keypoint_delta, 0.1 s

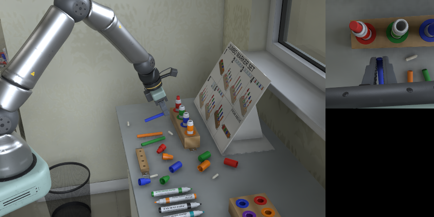R -6 701 1344, 32 94 14, 25 6 -97, 10. Base. Camera 763, -1 46 89, 100 2 0

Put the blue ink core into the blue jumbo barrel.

R488483477544476511541476531 B500500500
